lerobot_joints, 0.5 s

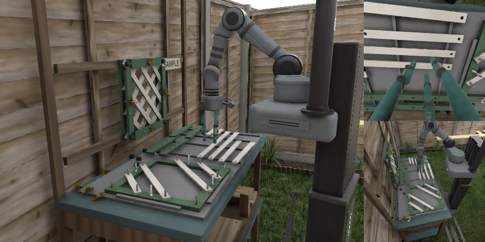R joints 63 -77 41 124 -3 17 -50, 433 -67 85, 0 1 -100, -85 53 0, 48. Torso joints 866. Base. Camera -268 1095 476, 58 -78 -22, -80 -60 -1
{"j1.pos": 63.3, "j2.pos": -76.7, "j3.pos": 41.3, "j4.pos": 123.6, "j5.pos": -3.3, "j6.pos": 17.3, "j7.pos": -50.0, "grip.pos": 38, "t1.pos": 866.0, "forward.pos": 0.0, "left.pos": 0.0, "turn_left.pos": 0.0}

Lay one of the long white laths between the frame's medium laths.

{"j1.pos": 66.3, "j2.pos": -59.9, "j3.pos": 45.1, "j4.pos": 113.0, "j5.pos": -6.9, "j6.pos": 25.1, "j7.pos": -57.5, "grip.pos": 40, "t1.pos": 866.0, "forward.pos": 0.0, "left.pos": 0.0, "turn_left.pos": 0.0}
